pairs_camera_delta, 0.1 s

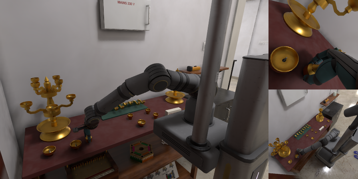R -238 255 813, -1 95 32, -44 -29 85, 28, tips 13 17 105, 20 57 106, 5 59 105. Base. Camera 523, 1 -95 -32

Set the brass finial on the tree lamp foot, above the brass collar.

position x=+0 y=+0 z=+0 rotation rx=+0.1 ry=+0.1 rz=+0.0 grip=-18 thumb thumb_x=+2 thumb_y=+22 thumb_z=-6 index index_x=-1 index_y=-7 index_z=-2 middle middle_x=+0 middle_y=-8 middle_z=-2 | base forward=+0 left=+0 turn_left=+0.0
